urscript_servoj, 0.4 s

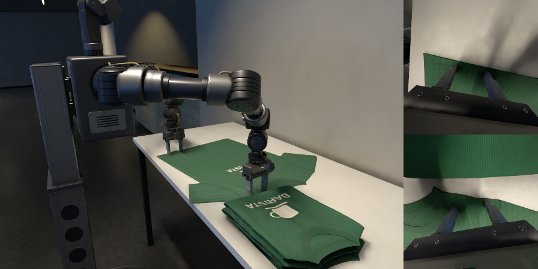R joints 89 35 -122 87 -57 0 42, 537 -322 14, 0 0 -100, -98 -18 0, 63. L joints 87 40 -122 113 -60 -15 80, 426 290 15, 0 0 -100, 98 18 0, 63. Torso joints 764. Base. Camera -78 -1207 555, 39 88 -28, 91 -42 -4
servoj([1.5471, 0.6143, -2.1311, 1.5243, -0.9969, 0.0060, 0.7380]) # right
rq_move(108) # right
servoj([1.5236, 0.7010, -2.1216, 1.9794, -1.0402, -0.2563, 1.4001]) # left
rq_move(108) # left
set_torso([0.764])
set_base([0.000, 0.000, 0.0000])

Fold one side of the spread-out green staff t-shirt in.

servoj([1.5415, 0.6096, -2.1323, 1.5148, -0.9956, 0.0103, 0.7346]) # right
rq_move(130) # right
servoj([1.5184, 0.7007, -2.1225, 1.9719, -1.0357, -0.2572, 1.3930]) # left
rq_move(130) # left
set_base([0.000, 0.000, 0.0003])
